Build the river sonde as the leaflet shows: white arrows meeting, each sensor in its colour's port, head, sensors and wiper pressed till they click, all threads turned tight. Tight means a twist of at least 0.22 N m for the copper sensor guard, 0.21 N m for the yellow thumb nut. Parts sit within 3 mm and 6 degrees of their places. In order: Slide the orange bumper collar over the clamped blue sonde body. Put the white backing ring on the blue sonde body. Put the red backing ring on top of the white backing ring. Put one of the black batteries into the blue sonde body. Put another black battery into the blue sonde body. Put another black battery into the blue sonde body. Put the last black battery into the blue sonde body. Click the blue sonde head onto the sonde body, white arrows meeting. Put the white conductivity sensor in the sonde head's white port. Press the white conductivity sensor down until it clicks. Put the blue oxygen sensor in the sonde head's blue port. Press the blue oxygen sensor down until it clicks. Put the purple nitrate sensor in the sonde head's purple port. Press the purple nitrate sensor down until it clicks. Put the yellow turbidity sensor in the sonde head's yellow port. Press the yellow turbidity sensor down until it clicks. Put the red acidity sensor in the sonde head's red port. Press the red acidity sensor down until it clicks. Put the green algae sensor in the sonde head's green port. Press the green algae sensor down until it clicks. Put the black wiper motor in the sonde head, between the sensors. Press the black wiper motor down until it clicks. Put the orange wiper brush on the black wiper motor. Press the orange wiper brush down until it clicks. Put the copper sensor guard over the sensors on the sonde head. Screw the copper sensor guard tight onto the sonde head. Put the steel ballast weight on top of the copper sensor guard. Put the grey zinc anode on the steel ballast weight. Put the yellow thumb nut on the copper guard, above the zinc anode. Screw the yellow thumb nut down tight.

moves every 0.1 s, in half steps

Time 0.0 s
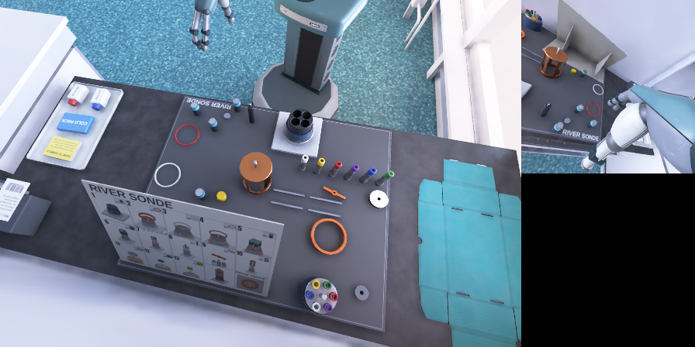C569 R468612390500600500441500419096t515488623i521606624m504606625e534541485

hold
Rt500499499i500502499
Rt500492497i500509496m500505498
Rt498485492i500520489m500514492
Rt499480487i500522484m500520486
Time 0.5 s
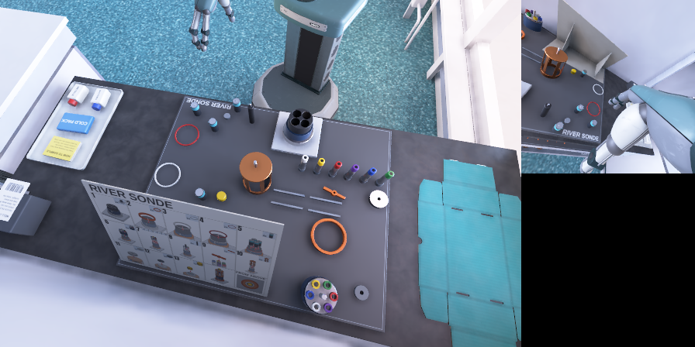C569 R468612390500600500441500419096t515481620i521612622m504611623e534541485

Rt500483487i500518487m500515489
Rt500490491i500510490m500512490
Rt501495495i500504495
Rt501498497
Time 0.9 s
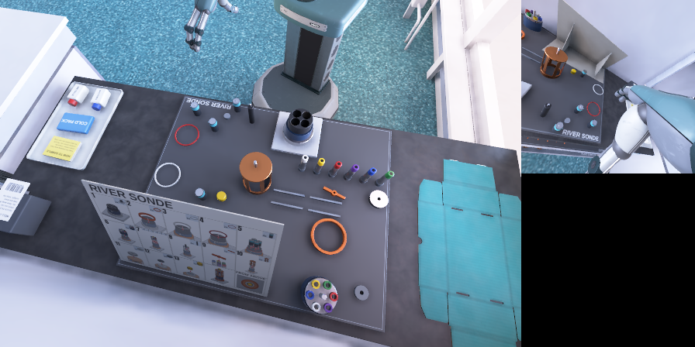C569 R468612390500600500441500419096t514465608i521630608m504629610e534541485

Rt501500499i500498501m500499500
R503494496501498502500t500508508i500487510m500488510
R509486491502492504500t500512510i500488510
R515498486503486505500i500488509m500488509
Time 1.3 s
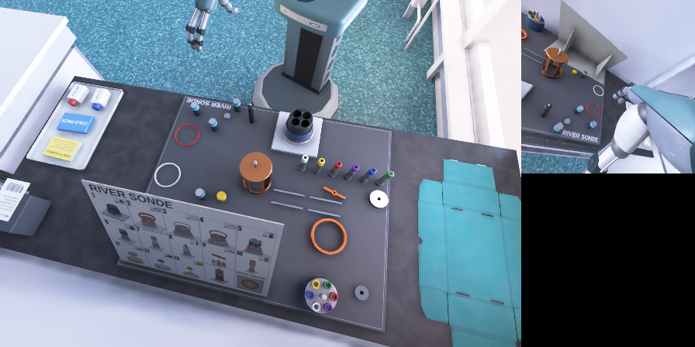C569 R469610389499600501443500418096t515470613i521621615m504622616e534541485

R523522479504480509500t500508505
R527540473505476511500t500502501i500497501m500498500
R530548471504474512500t500510504i500490504m500495501
R531554473502474513500t500497497i500500501m500500501
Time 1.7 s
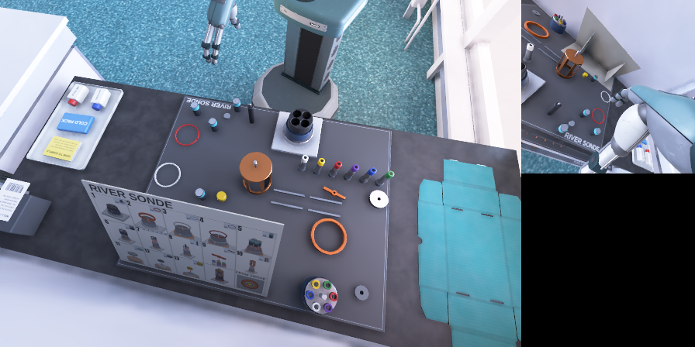C569 R474618384490599503458499409096t515478618i521613619m504615619e533541482

R531558473502474513500t500499499i500502500m500500501
R528556475503478510500t500502501i500501500m500501500
R522552480502484508500t500517506i500489503m500494501
R514536488500492504500t500499500i500501499m500501500
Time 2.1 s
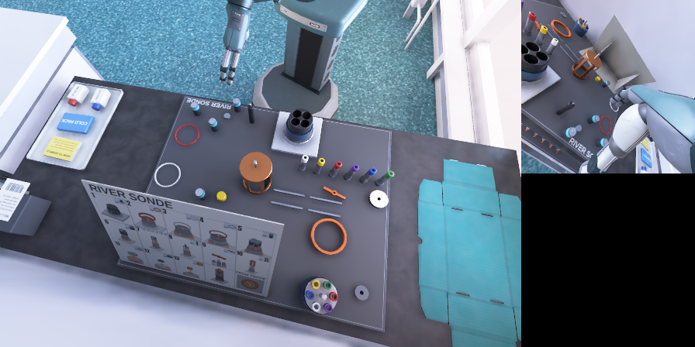C569 R479630379482598503474498404096t515483620i521611621m504614620e531542478

R507516496t500496498m500502500
R502502499500500500500
hold
hold
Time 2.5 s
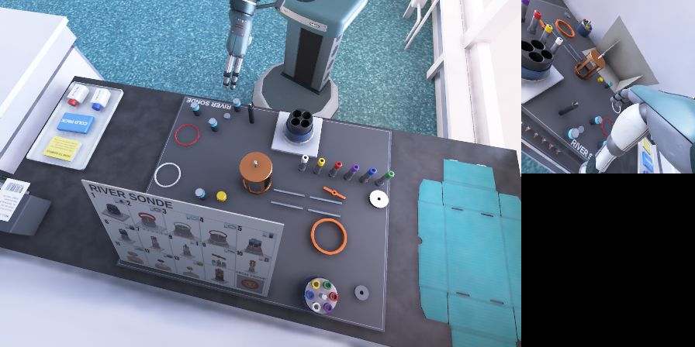C569 R479632379481598503475498403096t515480618i521615619m504615620e531543477

R500500500 B505500505
B517500518
R501502497 B532501535
B545502548
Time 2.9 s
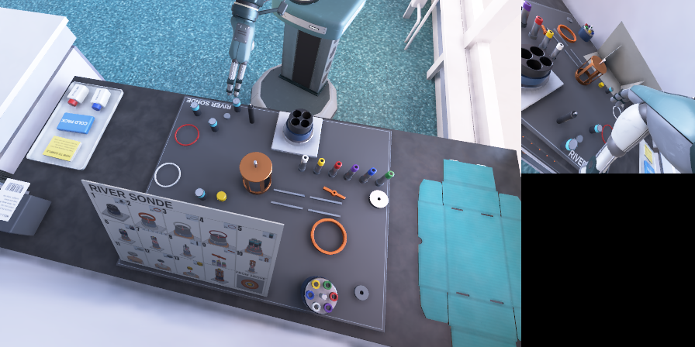C569 R483632370481598501480498402096t515479618i521615619m504616620e528543470

B552503555
B551503555
B545502548
B535501535
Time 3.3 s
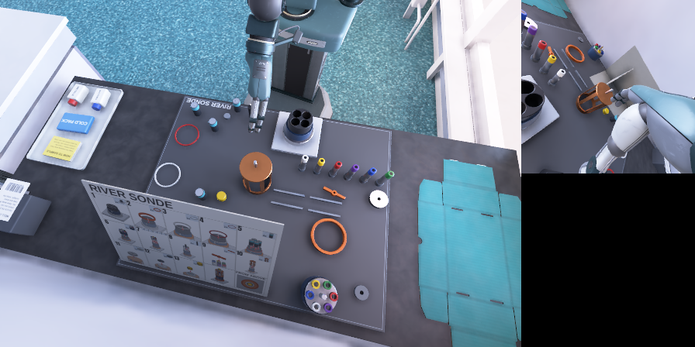C569 R494632342481598499496498400096t515479618i521615619m504616620e523543449

B520501520
hold
R500496504
hold
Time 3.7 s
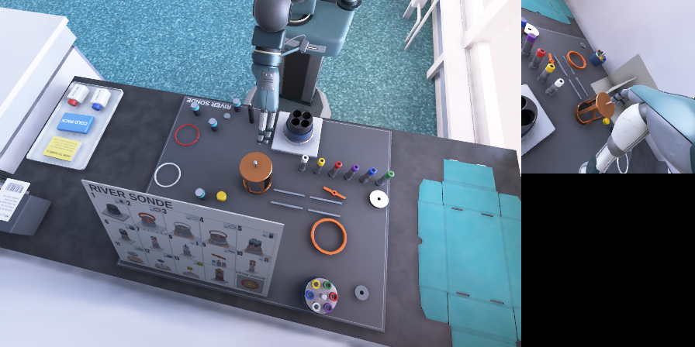C569 R497632336481598498500498400096t515479618i521615619m504616620e522543444

hold
hold
hold
R503486496
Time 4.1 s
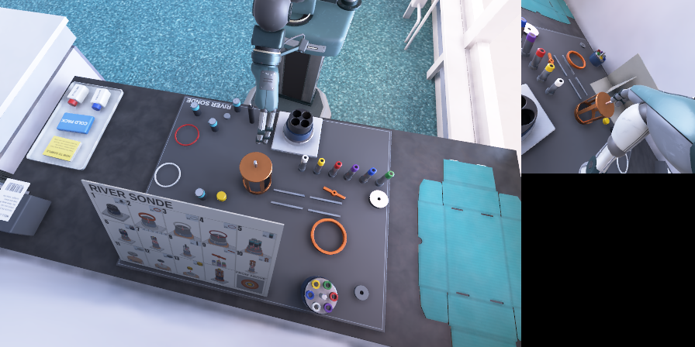C569 R497632336481598498500498400096t515479618i521615619m504616620e522543444

R507472487500498500500
R519480475500494500500
R529498459500492500500
R538512446500490500500
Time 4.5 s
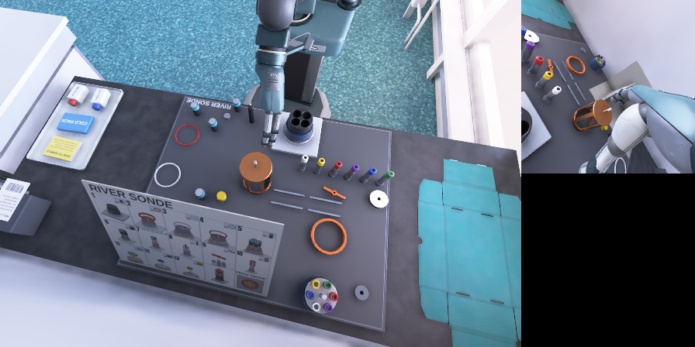C569 R501628331481598497503498400096t515479618i521615619m504616620e522543441

R546520435500488500500
R553526427500488500500
R554530424498488501500
R555532426497488499500
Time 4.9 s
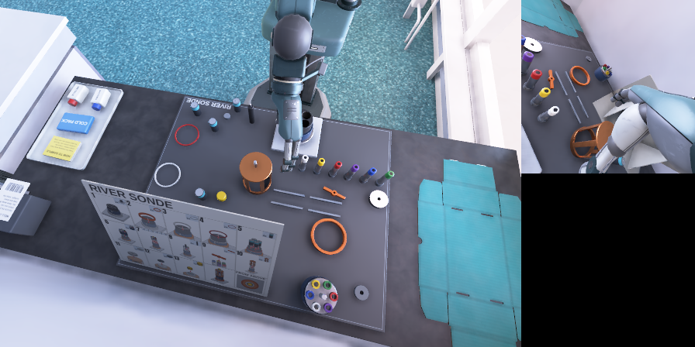C569 R511634315481598496512498401096t515479618i521615619m504616620e523548427

R557532425497488499500
R557536425497490499500
R555538426499490498500
R555540426500490500500
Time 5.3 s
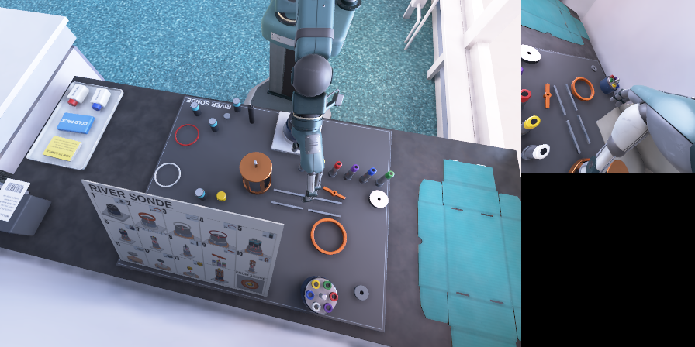C569 R522641299482598495520498402096t515479618i521615619m504616620e525557411

R553542427498490501500
R551544428497492499500
R552544429497492499500
R550546430497492499500
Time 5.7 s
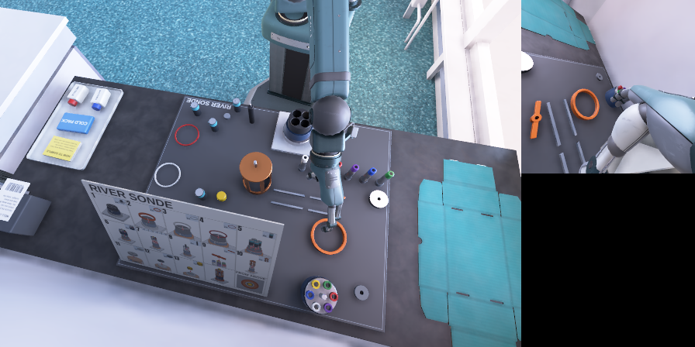C569 R533651283482598494527499404096t515479618i521615619m504616620e529571397

R549546433497494499500
R540544442497494499500
R535538454
R524534468497496499500
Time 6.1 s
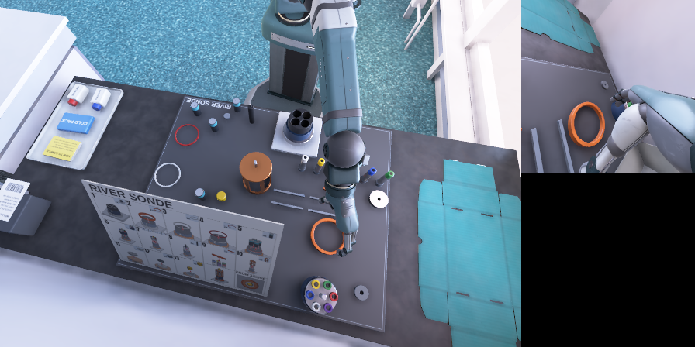C569 R542660270483598492531498405096t515479618i521615619m504616620e532588386

R513530480
R506516490
hold
hold
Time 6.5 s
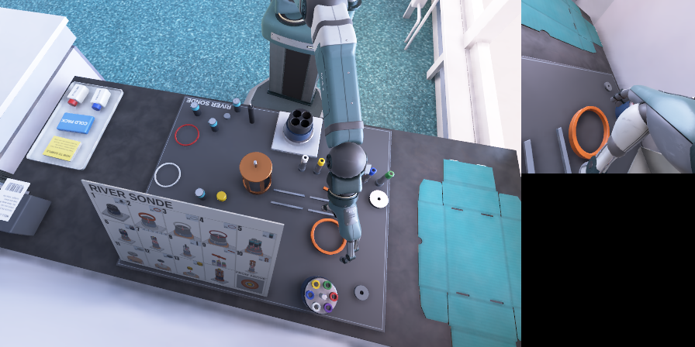C569 R544664267483598492531497405096t515479618i521615619m504616620e533593384

R500500500500500500500
hold
hold
R498518492
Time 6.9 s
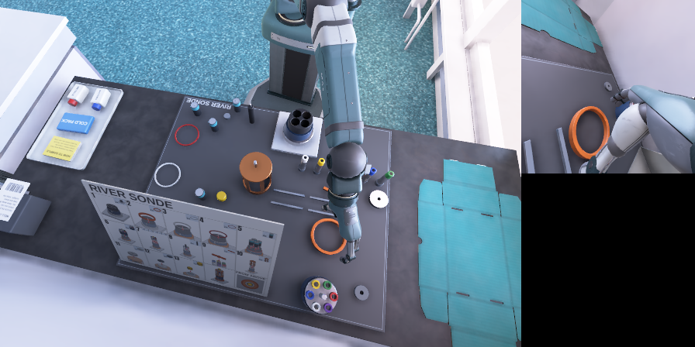C569 R544665267483598492532497405096t515479618i521615619m504616620e533593384

R496536484
R497544486
R499538494
R500530500
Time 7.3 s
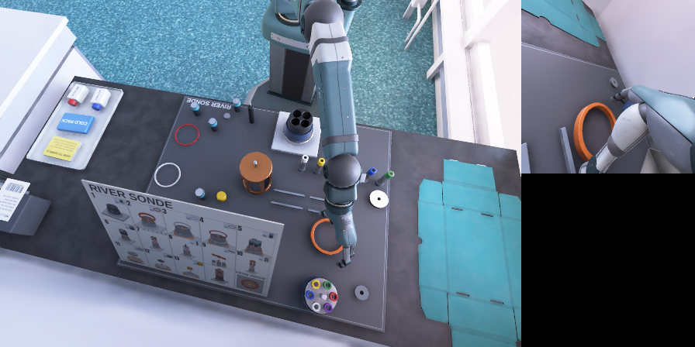C569 R544673265483598492531498405096t515479618i521615619m504616620e533601381

R500520500
R500510500
R498510501t501500500
hold
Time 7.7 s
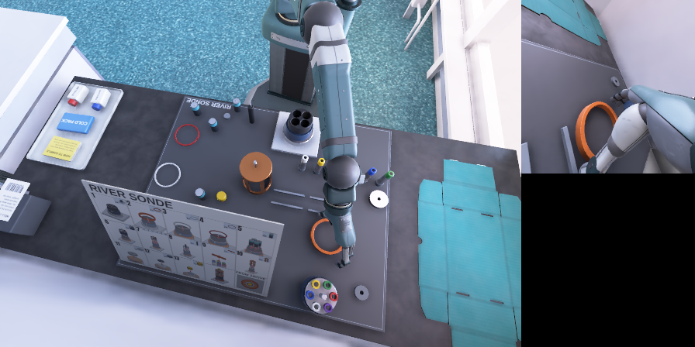C569 R544674265483598492531498405096t515479617i521615619m504616620e533602381

R501510502t501500500
R503508501t500504503i500495503m500494503
R504506498
R504502496i500495503m500494503
R503502496t500506503i500495503m500495503
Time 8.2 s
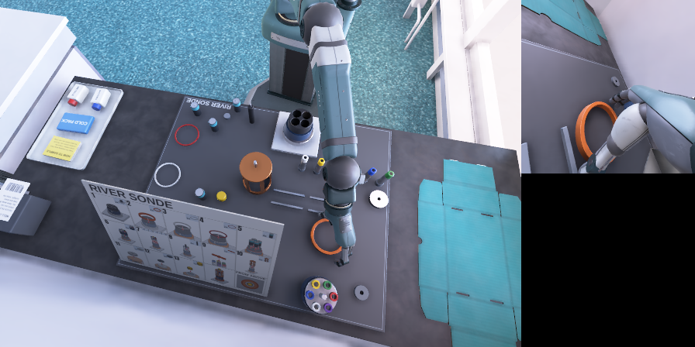C569 R544674264483598493531499405096t515478619i521610622m504610623e533603380

Rt500509504i500495502m500496502
Ri500494502m500495501
Rt500510504i500495502m500495500
Rt500509503i500499501m500494500
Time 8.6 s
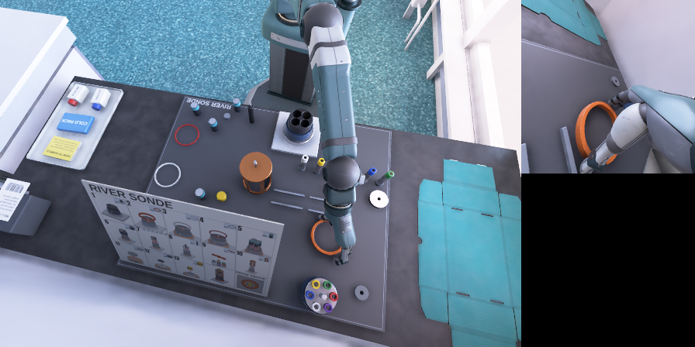C569 R544675264483598492531498405096t515485622i521604624m504604625e533603380

R502498499t500501500i500494501m500494500
Rm500494501
Rm500494500
Ri500502500m500495500
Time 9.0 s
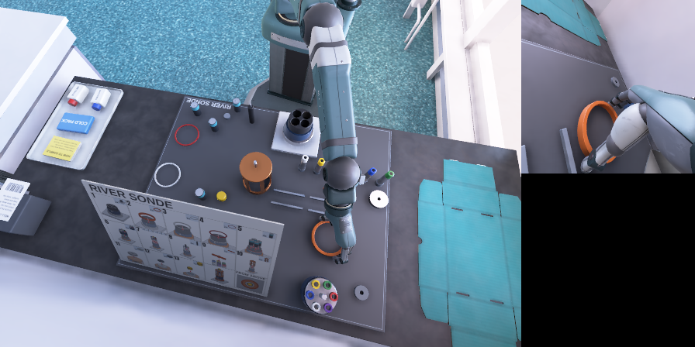C569 R544675264483598492531498405096t515486622i521599625m504598625e533603381

Ri500499500m500501500
Rt500507502i500495501m500499500
Rt500514503i500489501m500497500
Rt500516503i500489501m500494500
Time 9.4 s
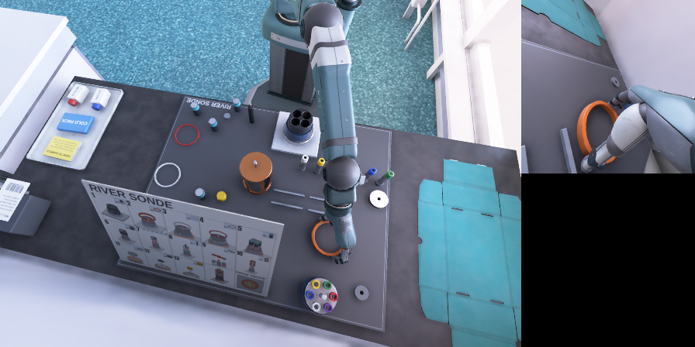C569 R544674264483598492531497405095t515488622i521598626m504598625e533603381

Rt500514503
Rt499518505i500483501m500488500
Rt499517504
R500496500t500519505i500485501
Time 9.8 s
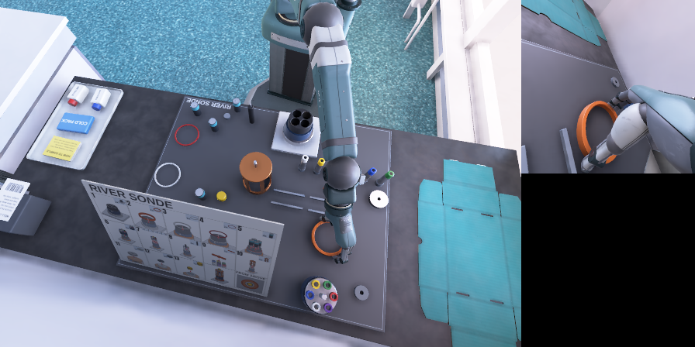C569 R544674264483598492531497405094t515487623i521596625m504596625e533603381

R500490500
R499476503
R498464510
R495456530
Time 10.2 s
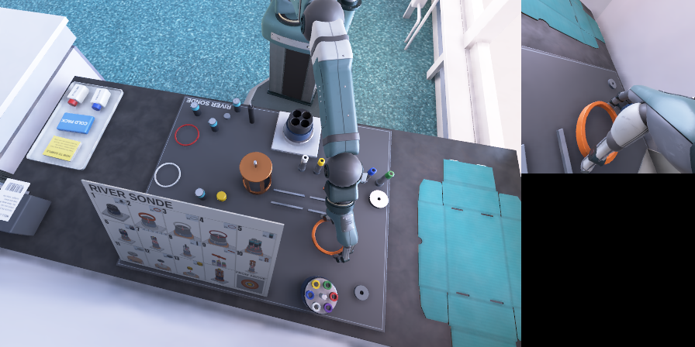C569 R544670265483598492531497405095t515486622i521595625m504595625e533599382

R490450547
R486446565500502500500
R484446575
R482446580502502499500
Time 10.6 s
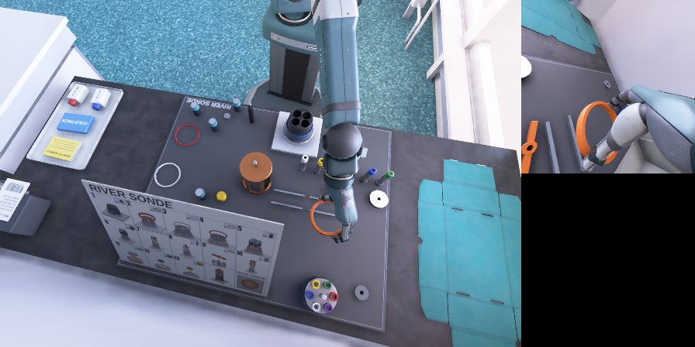C569 R541659278483598491531496405095t515486622i521595625m504595625e532578392

R481448583
R482450585503502501500
R482452585
R481462588502502499500
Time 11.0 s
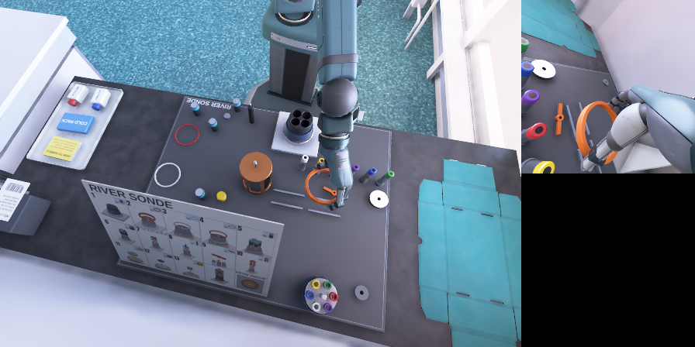C569 R538648297482598491529497405095t515486622i521595625m504595625e530560408

R480474590502504499500
R480482595
R478488596503504501500
R477492597
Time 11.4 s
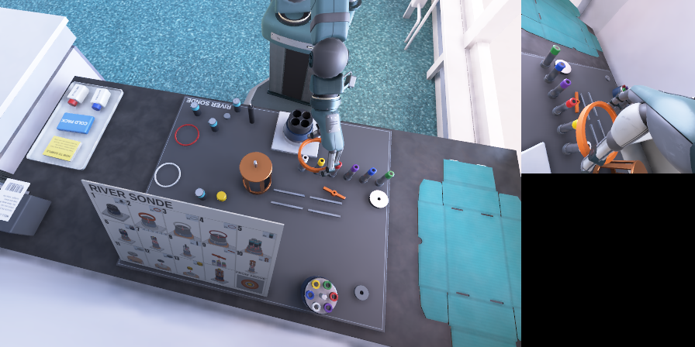C569 R533643317483598491527496404095t515486622i521595625m504595625e528549426

R478496596503504501500
R480500595502504499500
R480504590502504499500
R482508580503504501500
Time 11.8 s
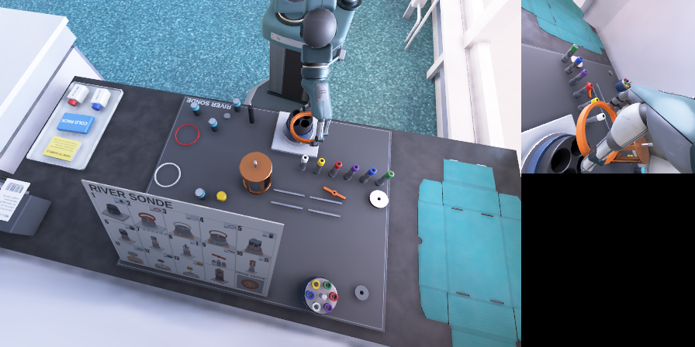C569 R529643338482598492524496403095t515486622i521595625m504595625e527543443

R484510566
R487516546503502501500
R493520526502502499500
R496514511
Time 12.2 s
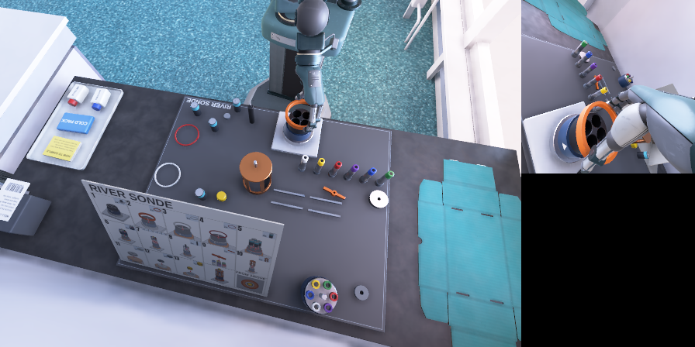C569 R527647349482598493523497403095t515486622i521595625m504595625e527541450

R497504504
hold
hold
R498508496
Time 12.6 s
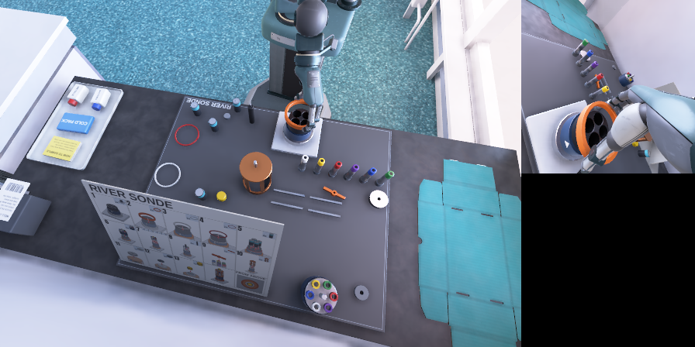C569 R527647349482598493522497403095t515486622i521595625m504595625e527541450

R499516494
R500522496
R499526498500500500500
R498530501
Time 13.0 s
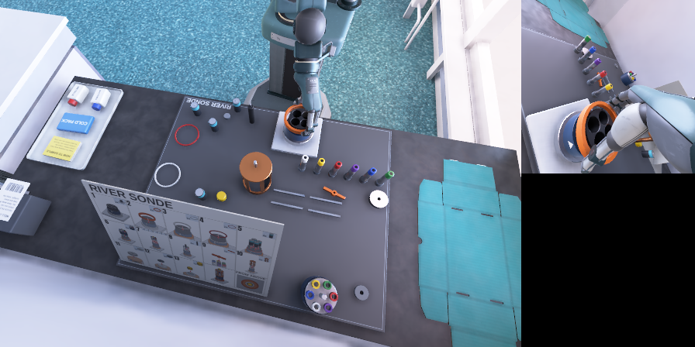C569 R526653349482598493522498403095t515486622i521595625m504595625e527542446

R500534500
R500534500
R500532500
R500526500t501520505i499487501m500492500
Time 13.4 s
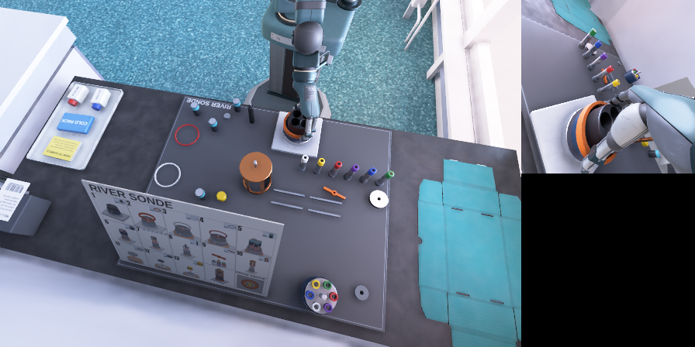C569 R526660349482598493522498403095t515486622i521595625m504595625e526543440

R500520500
hold
R500504500
hold
